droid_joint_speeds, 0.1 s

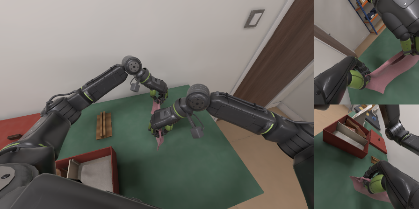R joints 69 22 -78 109 87 -65 -24, 334 64 157, 0 1 -100, -27 96 1, 0, tips 15 43 122, 21 58 125, 4 59 124, -13 54 121, -28 56 109. L joints 56 37 -50 93 83 -75 -32, 503 113 158, 0 -1 -100, -26 96 -1, 0, tips 16 -43 122, 21 -56 125, 5 -52 124, -13 -49 121, -27 -51 110. Torso joints 453. Base. Head 14 49. Camera 98 19 619, 63 16 -76, 25 -97 0

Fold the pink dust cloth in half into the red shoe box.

[0.00, 0.01, 0.00, 0.01, 0.00, 0.00, 0.00, 1.00, 0.000, 0.000, 0.000, 0.000, 0.000, 0.000, 0.000, 0.000, 0.000, 0.000, 0.000, 0.000, 0.000, 0.000, 0.000, 0.00, 0.00, 0.00, 0.01, 0.00, 0.00, 0.01, 1.00, 0.000, 0.000, 0.000, 0.000, 0.000, 0.000, 0.000, 0.000, 0.000, 0.000, 0.000, 0.000, 0.000, 0.000, 0.000, 0.000, 0.000, 0.000, 0.00, 0.00, 0.00]
